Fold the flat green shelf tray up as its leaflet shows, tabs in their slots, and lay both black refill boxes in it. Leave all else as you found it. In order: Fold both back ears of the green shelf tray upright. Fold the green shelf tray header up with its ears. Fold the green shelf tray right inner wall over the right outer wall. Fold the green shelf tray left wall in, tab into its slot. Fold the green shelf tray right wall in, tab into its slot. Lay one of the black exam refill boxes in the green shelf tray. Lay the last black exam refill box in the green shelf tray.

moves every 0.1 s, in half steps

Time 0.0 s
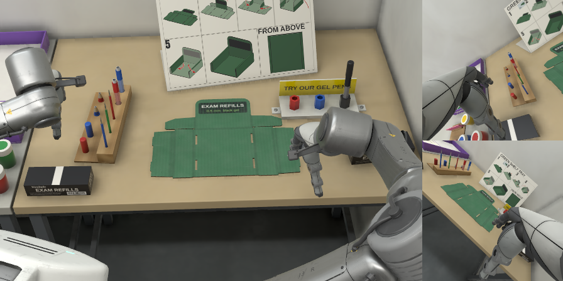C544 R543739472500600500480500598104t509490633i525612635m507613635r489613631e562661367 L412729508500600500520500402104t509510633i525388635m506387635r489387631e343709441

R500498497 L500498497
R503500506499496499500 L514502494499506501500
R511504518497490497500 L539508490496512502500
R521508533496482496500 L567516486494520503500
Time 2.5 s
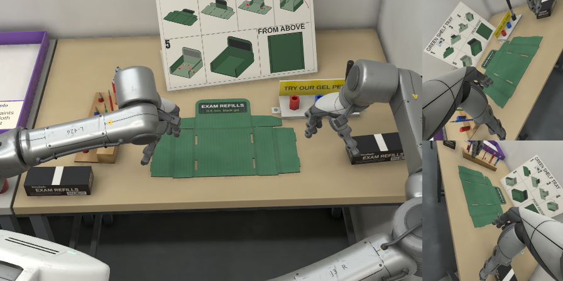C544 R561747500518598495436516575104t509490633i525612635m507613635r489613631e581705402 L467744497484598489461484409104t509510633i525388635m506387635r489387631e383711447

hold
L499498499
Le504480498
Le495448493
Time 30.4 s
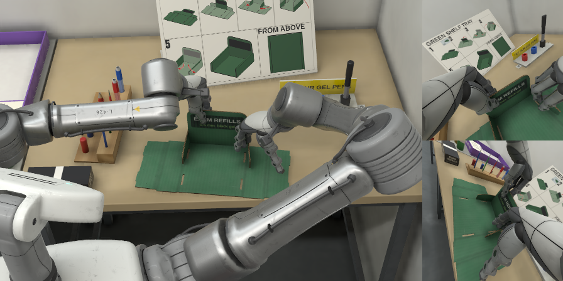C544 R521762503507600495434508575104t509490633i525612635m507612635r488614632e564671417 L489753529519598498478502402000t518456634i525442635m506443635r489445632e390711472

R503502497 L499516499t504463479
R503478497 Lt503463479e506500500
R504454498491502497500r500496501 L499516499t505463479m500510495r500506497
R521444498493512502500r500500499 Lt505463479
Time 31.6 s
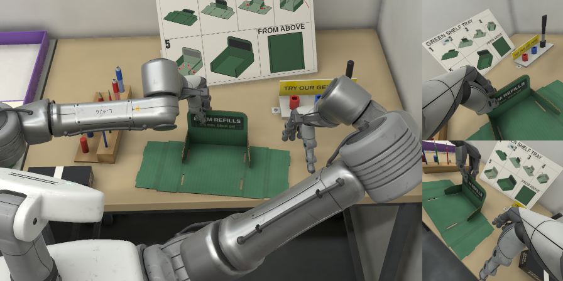C544 R545755500487598485477512597104t509490633i525612635m507612635r488613631e559663407 L489753530519598498478502402000t518455634i525442635m507443635r488445631e390710472

R546546491499528507500 Lt505463479
R527554495499516504500 Lt505463479
R507548498500506500500 Lt505463479
R499528499 Lt505463479
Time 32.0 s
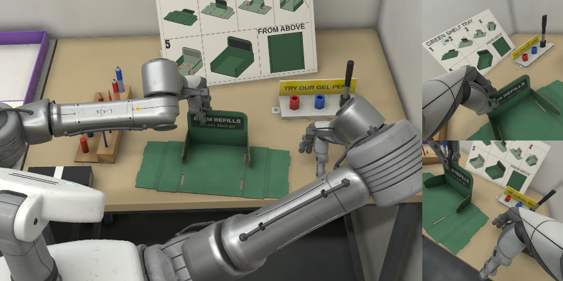C544 R551765499481597486490513599104t509490633i525612635m507612635r488613631e562667408 L489753530519598498478502402000t518455634i525442635m507443635r488445631e390710472

Lt505463479
Lt505463480
R499498499 Lt505463480
Lt505463480
Lt505463479
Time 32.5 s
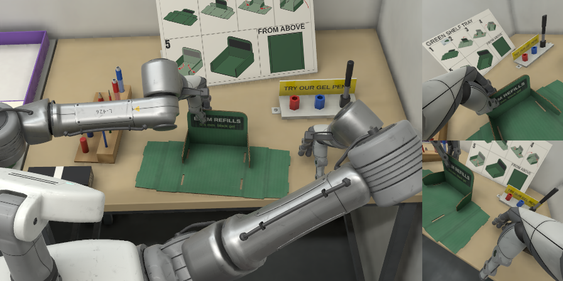C544 R551766499482597486490512599104t509490633i525612635m507612635r488613631e562668408 L489753530519598498478502402000t518455634i525442635m507443635r488445631e390710472

R500500500 Lt505463479
R499500501 Lt505463479
Lt505463480
Lt505463480
Lt505463480
Lt505463479
R499502499 L500514503t505463479
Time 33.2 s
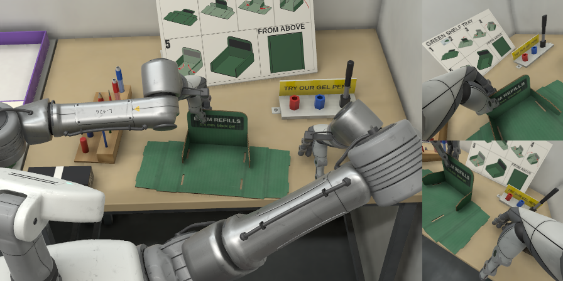C544 R551766499482597486490512599104t509490633i525612635m507612635r488613631e563668409 L489753530519598498478502402000t518455634i525442635m507443635r488445631e390710472

R497510500 L502514518t505463479e520504496
R494514500e512516505 L502500524t505463480e524480492
R492512500 L502476518t505464480e522468491
R487506499 L500454511t505464480i495523489e519468491
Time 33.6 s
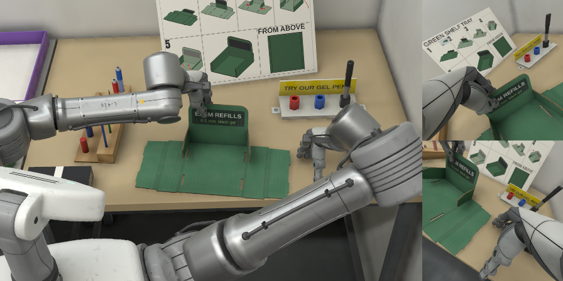C544 R550769500482597486490513599104t509490633i525612635m507612635r488613631e564670409 L490752534519598497478501402000t518455633i525442635m507443635r488445632e393707471

R481500496 L499444501t505464480
R477498498 L497460497t505464480
R480498501 L497480497t505464480
R486500501 Lt505464480
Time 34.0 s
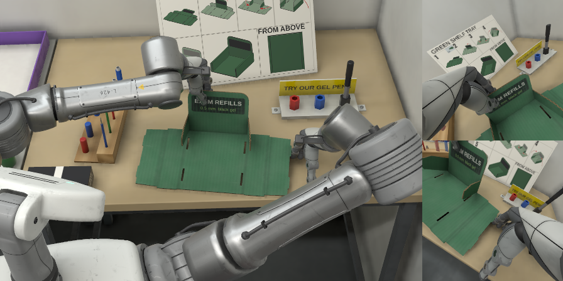C544 R546769500482597486490512599104t509490633i525612635m507612635r488613631e563669410 L490743535519598497478502402000t518455633i526442636m507443635r488445632e395702470

Lt505464480
Lt505464480i495524488
Lt505464480
Ri501501500 Lt505464480m499511494
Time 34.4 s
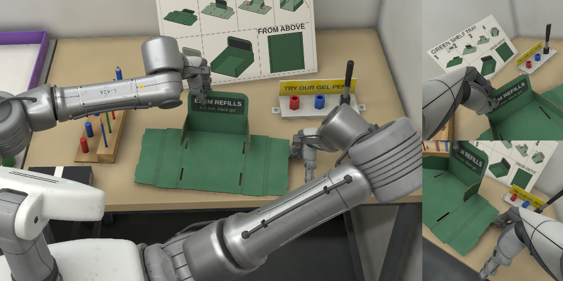C544 R546770500482597486490513599104t509490633i524612635m507612635r488613631e563669411 L490744535519598497478502402000t518455633i524441636m507443635r488445631e395702470

Lt505464480
Lt505464480i497524488
R498496496 Lt504464480
Lt504464480
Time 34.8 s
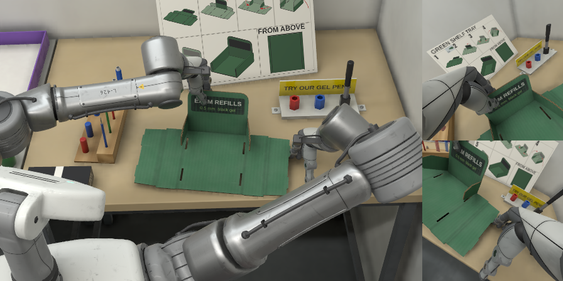C544 R546770500482597486490513599104t509490633i525613635m507612635r488613631e563669410 L490744535519598497478502402000t518455633i524441636m508443635r488445631e394702470

Lt504464480
Lt504464480
Lt504464480
L500502497t504464481
R494494497 L499520499t504464481
R491492497500498500500i501500500 L500540500t504464481e506512500
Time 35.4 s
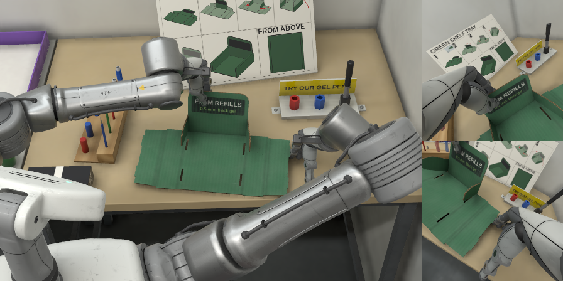C544 R545769500482597486490513599104t509490633i525612635m507612635r488613631e563668410 L490745535519598497478502402000t518455633i524441636m508443635r488445631e394703470

R490492502503494500500 L499552501t504464481e508506500
R492490503503488500500 L500552500t504464480e507504498
R493480502506478500500 L500534494t504464480e507498498
R492472503508470500500 L499518486t504465481e507492498
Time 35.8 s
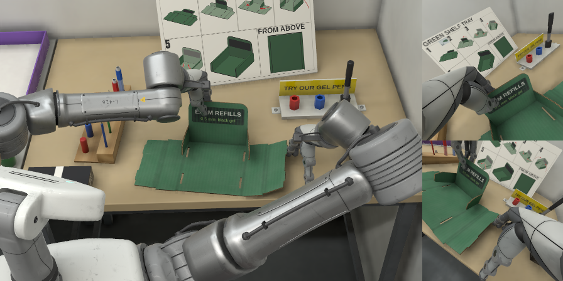C544 R544767500483598487482510598104t509490633i523611635m507612635r488613631e564670409 L490754536519598498478502402000t518454633i524441636m508443635r488444632e394702470

R490470507508466500500i503502499 L499514480t505465480i496524488m498511494e501496499
R488470510508464500500 L498514476t505465480
R482470513508462500500i504503499 L498514473t505465480r501507497
R478472512508462497500i504504499 L499514472t505465480
